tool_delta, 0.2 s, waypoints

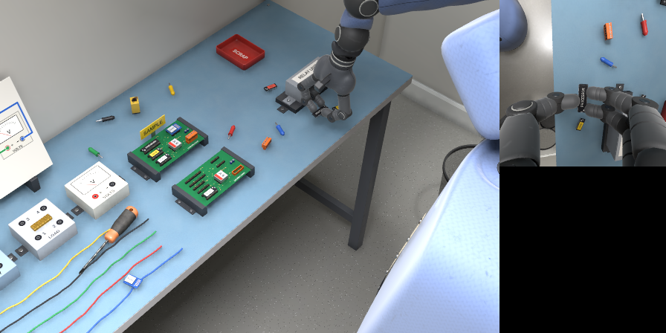R 192 1296 1388, -20 98 8, -71 -20 67, 8, tips 0 -16 159, 15 15 160, -15 14 160. Base. Camera 1373, 1 74 68, 100 -1 0

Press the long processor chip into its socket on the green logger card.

R516507487483508484492t500508495i500493497m500494497 B500500500
